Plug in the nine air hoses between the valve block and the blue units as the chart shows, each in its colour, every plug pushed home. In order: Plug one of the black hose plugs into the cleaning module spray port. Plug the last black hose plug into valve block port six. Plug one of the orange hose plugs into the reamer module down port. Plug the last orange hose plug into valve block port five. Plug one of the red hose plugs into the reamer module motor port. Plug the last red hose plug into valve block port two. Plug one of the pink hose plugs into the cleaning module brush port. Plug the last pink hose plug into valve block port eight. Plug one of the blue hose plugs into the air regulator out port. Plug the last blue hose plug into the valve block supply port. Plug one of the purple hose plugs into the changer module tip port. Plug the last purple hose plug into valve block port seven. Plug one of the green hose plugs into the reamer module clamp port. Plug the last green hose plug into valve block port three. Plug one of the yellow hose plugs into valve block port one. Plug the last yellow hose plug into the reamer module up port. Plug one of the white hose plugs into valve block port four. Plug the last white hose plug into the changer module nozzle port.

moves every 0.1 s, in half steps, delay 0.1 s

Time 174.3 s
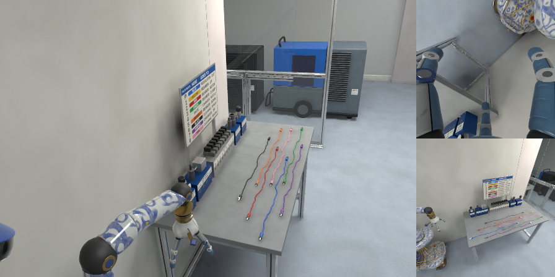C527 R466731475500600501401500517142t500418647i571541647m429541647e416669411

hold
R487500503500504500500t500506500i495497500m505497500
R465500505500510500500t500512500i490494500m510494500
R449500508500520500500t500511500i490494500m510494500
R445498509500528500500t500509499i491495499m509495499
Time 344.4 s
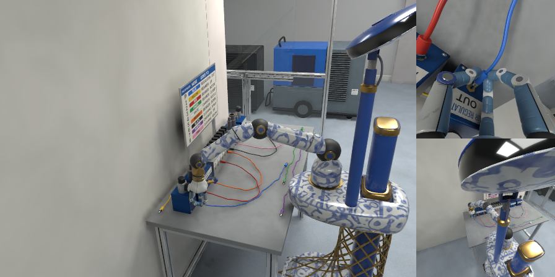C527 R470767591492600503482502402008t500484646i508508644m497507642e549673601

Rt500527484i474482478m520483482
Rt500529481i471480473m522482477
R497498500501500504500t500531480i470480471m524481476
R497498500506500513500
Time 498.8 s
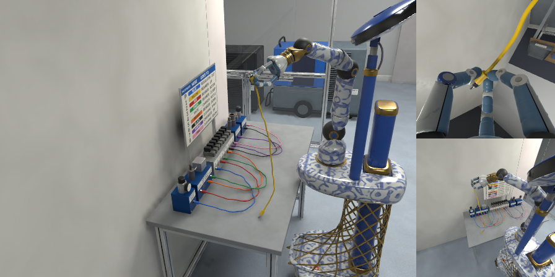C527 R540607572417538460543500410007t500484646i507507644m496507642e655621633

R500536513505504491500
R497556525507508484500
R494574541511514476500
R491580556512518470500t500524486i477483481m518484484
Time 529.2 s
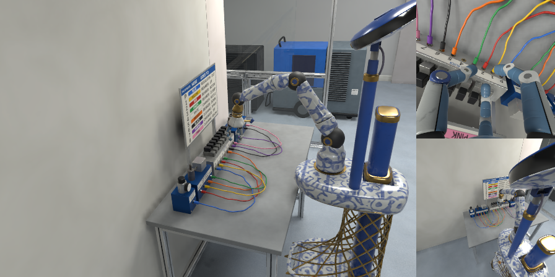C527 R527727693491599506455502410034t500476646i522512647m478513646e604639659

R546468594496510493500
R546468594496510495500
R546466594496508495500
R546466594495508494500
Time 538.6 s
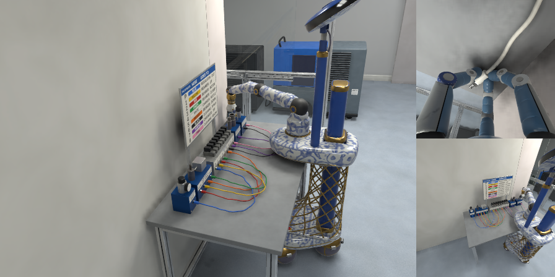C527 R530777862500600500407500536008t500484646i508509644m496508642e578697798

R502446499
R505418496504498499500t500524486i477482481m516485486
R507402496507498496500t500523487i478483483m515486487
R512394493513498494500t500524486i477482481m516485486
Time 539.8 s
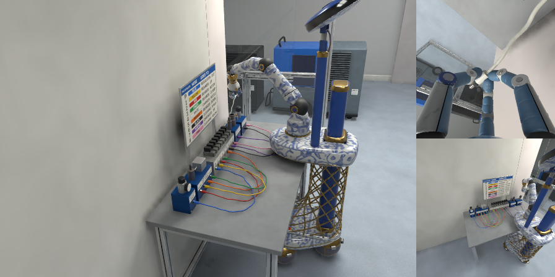C527 R537719857508590543402499519008t500485646i508509644m496508642e584644771

R504394489526482494500t500528482i473480475m521482480
R504392489527482496500t500527483i473480476m520483481
R502394490526482497500t500524486i477482480m516485485
R505396491524484498500t500523487i478483482m515485487
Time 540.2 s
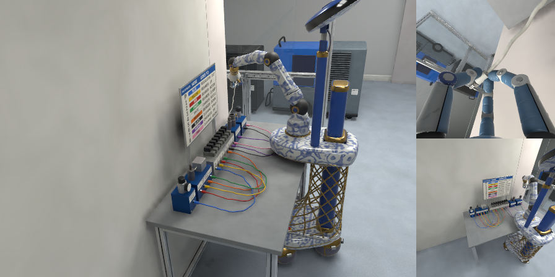C527 R538696855503579561400499506008t500485646i508509644m496508642e591634759

R505402491524484498500m515486487
R502422493520486499500
R502446496513492500500
R502472499507496499500
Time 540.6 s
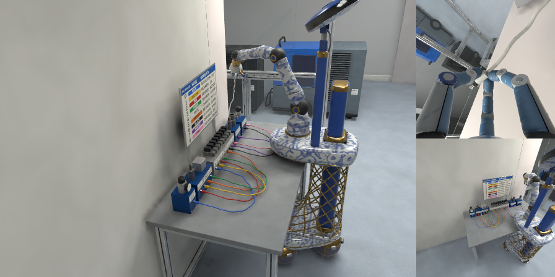C527 R539679854497570571400500496008t500485646i508509644m496508642e597628752

R500490500
R500498500
hold
hold
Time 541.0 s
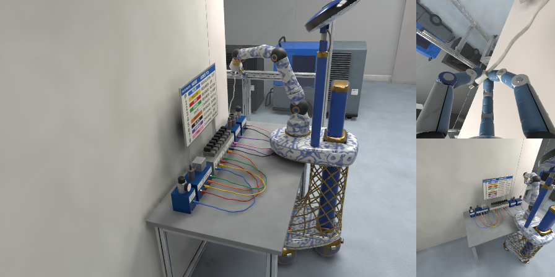C527 R539678854497569572400500496008t500485646i508509644m496508642e598628752

hold
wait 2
R500484500506496501500
R500466500514490501500
R499450498523486502500
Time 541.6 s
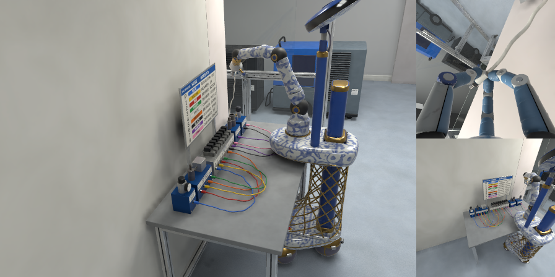C527 R539676854495567574400500494008t500485646i508509644m496508642e599627750

R499438498528484503500
R496436498529482504500
R499440498525482505500
R498452501519486505500
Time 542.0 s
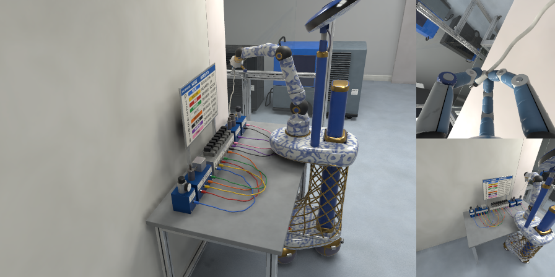C527 R538663854484552584402500482008t500485646i508509644m496508642e606624744

R498466501515490503500
R498482501
hold
hold
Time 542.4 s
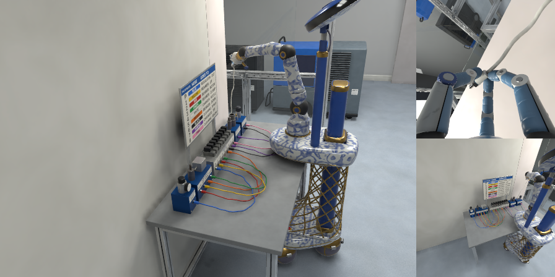C527 R538657855479544587403500476008t500485646i508509644m496508642e608623743

hold
hold
R500496500
R500492500
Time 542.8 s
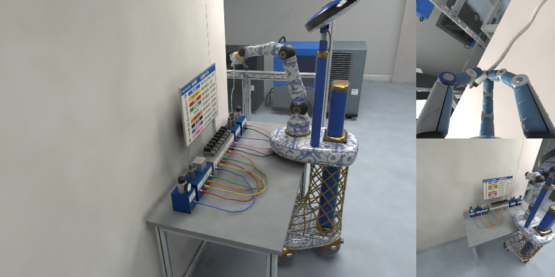C527 R538657855479544587403500476008t500485646i508509644m496508642e608623743

R500490500
R500488500
R498488501
R498488501
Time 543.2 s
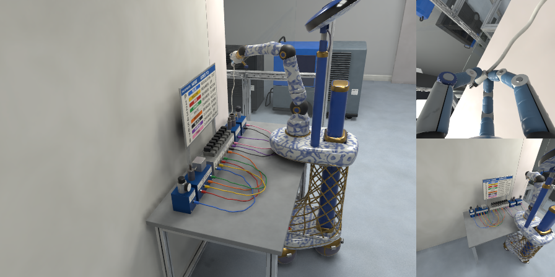C527 R538655855479544587403500476008t500485646i508509644m496508642e609623743

R498488501
R500488500
R500488500
R498486501501500502500
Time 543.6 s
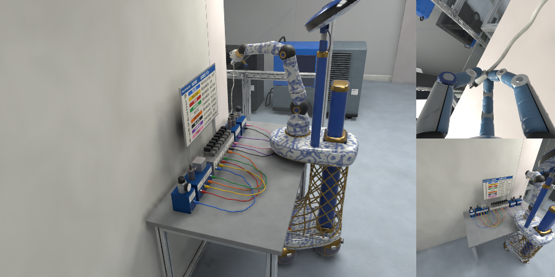C527 R537652855479544587403500476008t500485646i508509644m496508642e608623743

R498488501
R498488501
R500488500
R500488500
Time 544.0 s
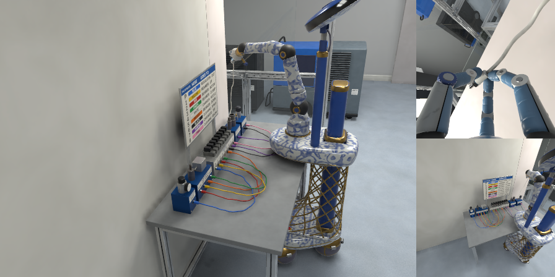C527 R537650855478543587403500476008t500485646i508509644m496508642e608623743

R498488501
R498488501
R498488501
R498486501
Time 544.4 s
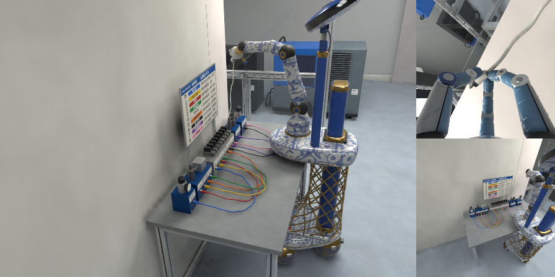C527 R537647855478543587403500476008t500485646i508509644m496508642e608623744

R497488500
R499488498
R500488500
R500488503
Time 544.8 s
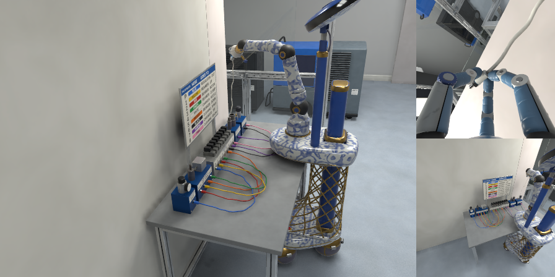C527 R537645855478543587403500476008t500485646i508509644m496508642e608623744

R498488501
R498488501
R500486500
R500488500
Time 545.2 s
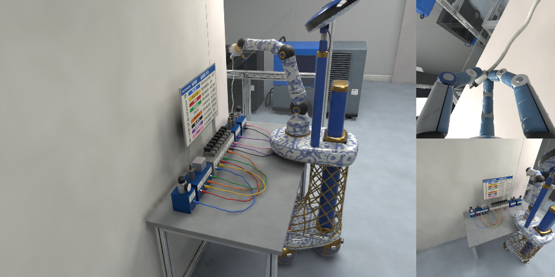C527 R536642855478543587403500476008t500485646i508509644m496508642e608623744

R500488500
R498488501
R498488501
R498488501
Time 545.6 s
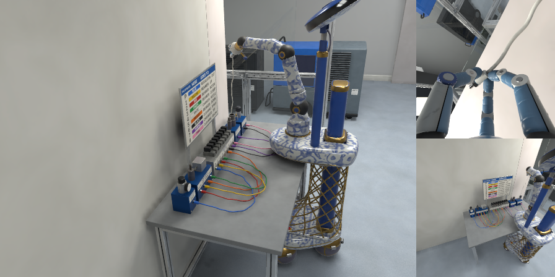C527 R536640855478543587403500476008t500485646i508509644m496508642e607624745

R500486500
R500486500
R498488501
R498488501
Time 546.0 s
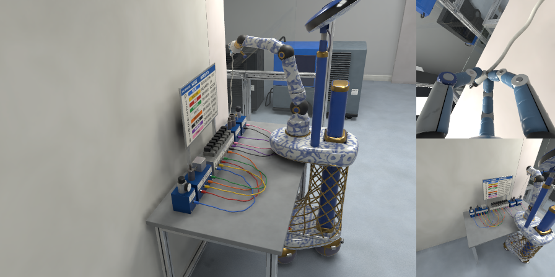C527 R536637856478543587403500476008t500485646i508509644m496508642e607624745

R498490501
R500494500
hold
hold
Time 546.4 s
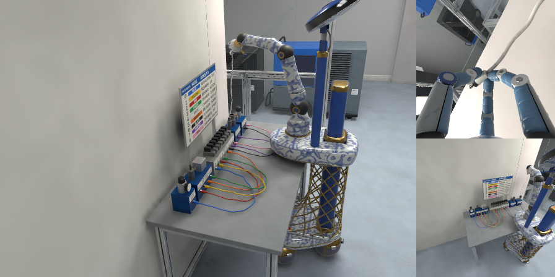C527 R536636856478543587403500476008t500485646i508509644m496508642e606624745

hold
hold
hold
hold
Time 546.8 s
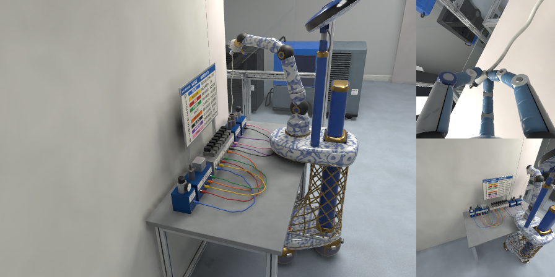C527 R536636856478543587403500476008t500485646i508509644m496508642e606624745

hold
hold
hold
hold
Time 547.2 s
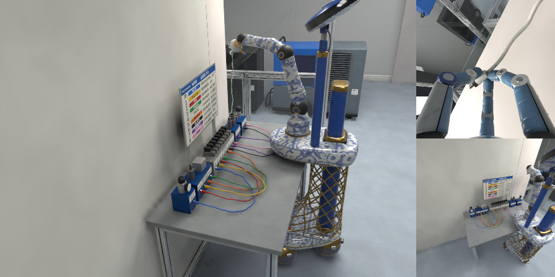C527 R536636856478543587403500476008t500485646i508509644m496508642e606624745

hold
hold
hold
hold
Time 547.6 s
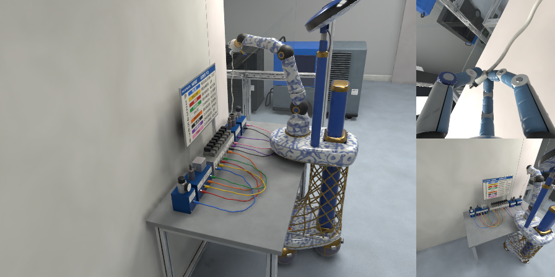C527 R536636856478543587403500476008t500485646i508509644m496508642e606624745

hold
hold
hold
hold
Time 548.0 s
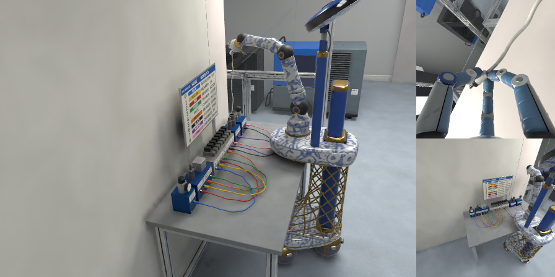C527 R536636856478543587403500476008t500485646i508509644m496508642e606624745

hold
hold
hold
hold
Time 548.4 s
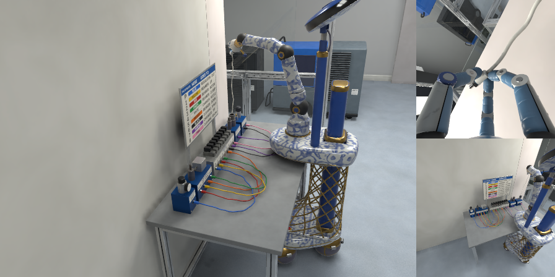C527 R536636856478543587403500476008t500485646i508509644m496508642e606624745

hold
hold
hold
hold
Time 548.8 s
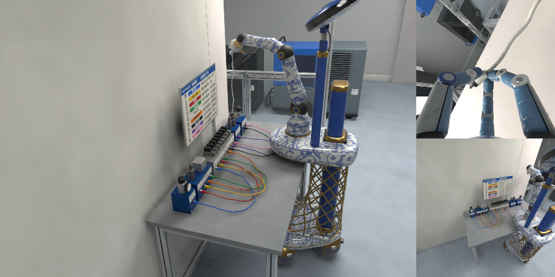C527 R536636856478543587403500476008t500485646i508509644m496508642e606624745

hold
hold
hold
hold
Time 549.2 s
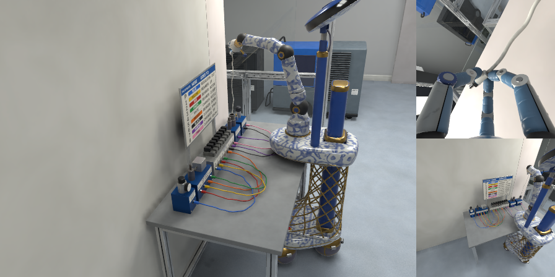C527 R536636856478543587403500476008t500485646i508509644m496508642e606624745

hold
hold
hold
hold
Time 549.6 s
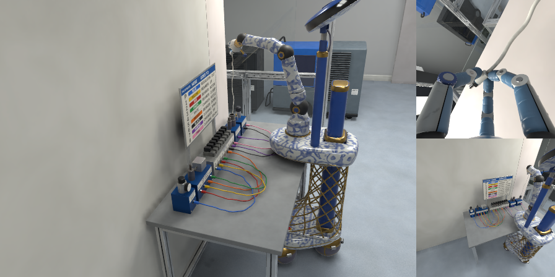C527 R536636856478543587403500476008t500485646i508509644m496508642e606624745

hold
hold
hold
hold
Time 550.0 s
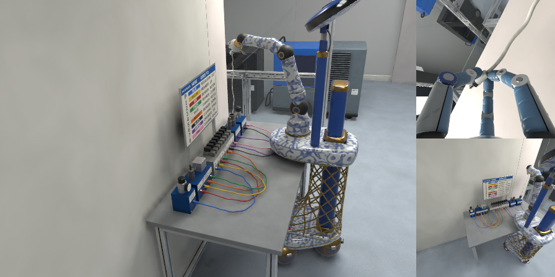C527 R536636856478543587403500476008t500485646i508509644m496508642e606624745

hold
hold
hold
hold
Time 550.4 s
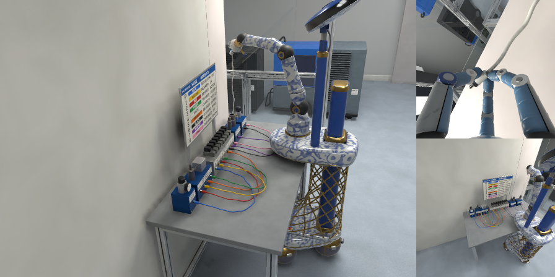C527 R536636856478543587403500476008t500485646i508509644m496508642e606624745

hold
hold
hold
hold
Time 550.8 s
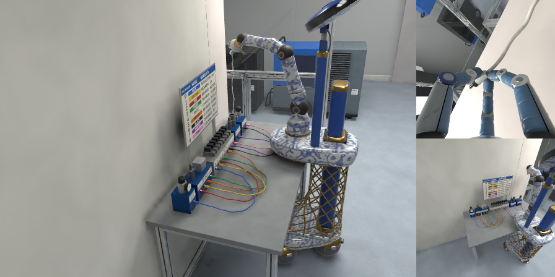C527 R536636856478543587403500476008t500485646i508509644m496508642e606624745

hold
R494486502506496501500
R488474504510492502500
R487468506513492503500
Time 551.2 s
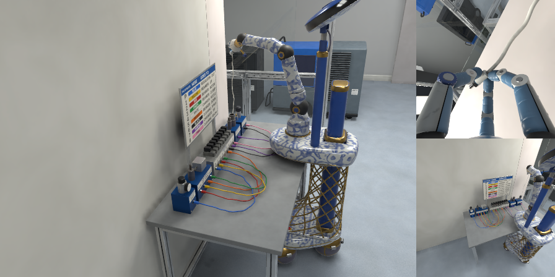C527 R535634856477541588403500474008t500485646i508509644m496508642e607624745

R487468506514492504500
R488470504512492506500
R491470505511492504500
R493470504510492502500
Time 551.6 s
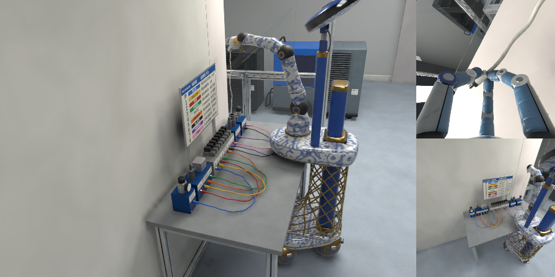C527 R532627857470533590405500469008t500485646i508509644m496508642e607624745

R493472504508492504500
R493474504508492504500
R495476504508494504500
R497476503508494504500
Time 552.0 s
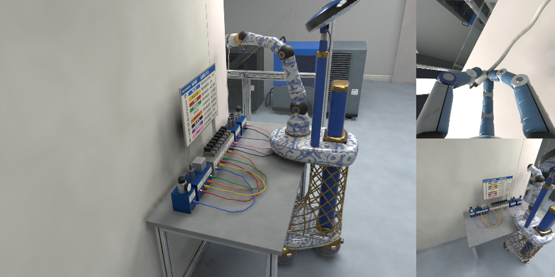C527 R530621858465526590407500464008t500485646i508509644m496508642e608624745

R496476501507494502500
R496478501507496502500
R497480503505496503500
R497482503504496502500
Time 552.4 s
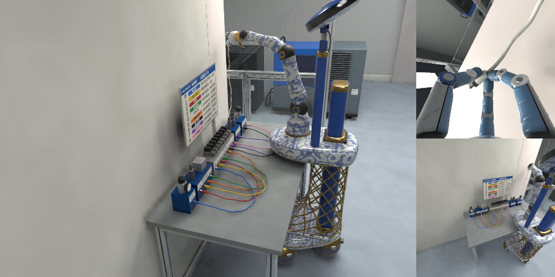C527 R529616858461521590408500461008t500485646i508509644m496508642e608623746

R498482501504496502500
R498482501504496502500
R498482501504496502500
R498484501504496502500
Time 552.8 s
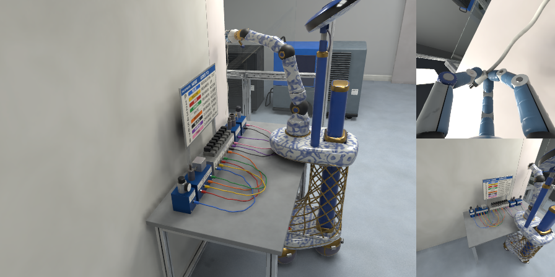C527 R529612859459518589409500458008t500485646i508509644m496508642e608624746

R498486501504498502500
R500486500504498502500
R500486500503496503500
R500490500501498502500
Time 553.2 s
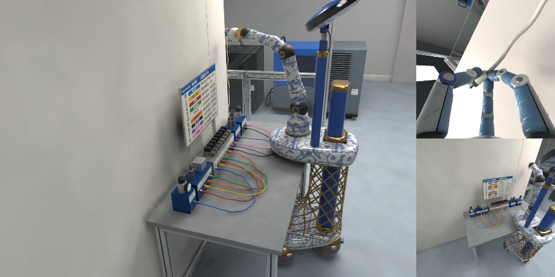C527 R528610859457515589410500456008t500485646i508509644m496508642e609623746

hold
hold
hold
hold
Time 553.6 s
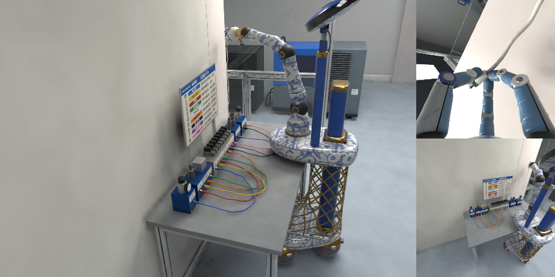C527 R528609859456515589410500456008t500485646i508509644m496508642e608624746

hold
hold
R501496502
R501492502
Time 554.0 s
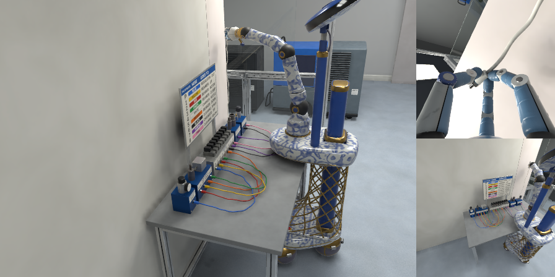C527 R528609859456515589410500456008t500485646i508509644m496508642e608624746

R500490500
R500490500
R500490500
R500490500
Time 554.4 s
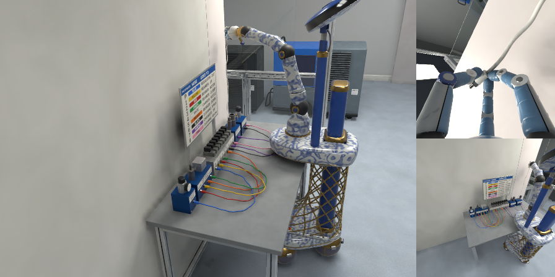C527 R528607859456515589410500456008t500485646i508509644m496508642e608624747

R500490500
R500490500
R501490502
R500490500
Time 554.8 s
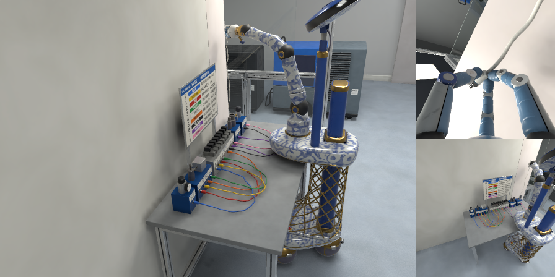C527 R528605859456515589410500456008t500485646i508509644m496508642e607624748

R500488500
R500488500
R500488500
R504486499
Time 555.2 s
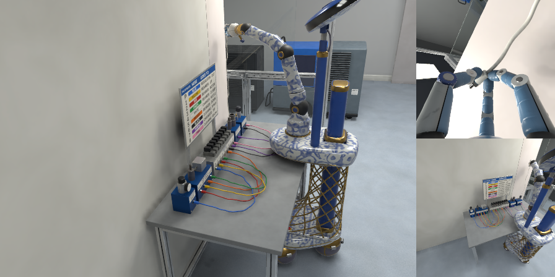C527 R528603859456515589410500455008t500485646i508509644m496508642e607624749

R524480498500502500500
R548474499497504500500
R568474498497506500500
R576476498497506500500
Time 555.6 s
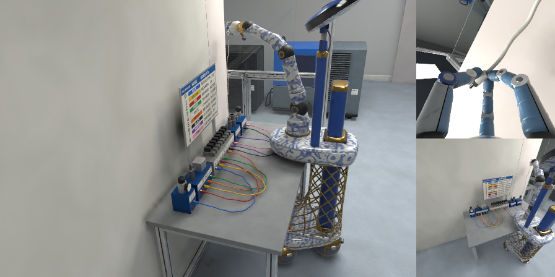C527 R535598858458516589410500457008t500485646i508509644m496508642e611623747

R580480497496506498500
R583482497496506498500t500526485i475481479m518484484
R584484499496506498500t500525486i477482480m516485485
R583484497496508498500t500524486i478483481m516485486
